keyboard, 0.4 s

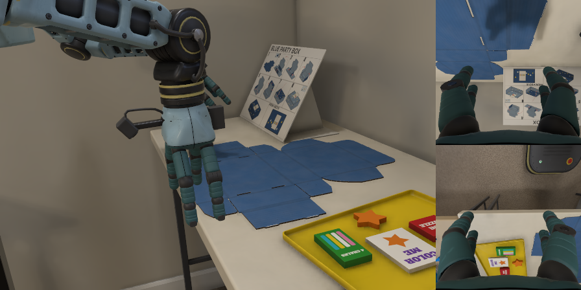R -55 242 543, 0 100 0, -28 0 96, 112, tips 19 -64 131, 19 64 131, -19 64 131, -19 -64 131. L -27 234 1165, 57 81 16, -28 0 96, 112, tips 19 64 131, 19 -64 131, -19 -64 131, -19 64 131. Base. Camera 389, -3 30 95, 100 9 0

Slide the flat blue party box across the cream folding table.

R> d62 f1 w58 i3 l9 x36 thumb 0 14 -1 index 0 -13 -1 middle 0 -13 -1 ring 0 13 -1 L> d24 f2 w14 x36 thumb 0 -14 0 index 0 13 0 middle 0 13 0 ring 0 -13 0
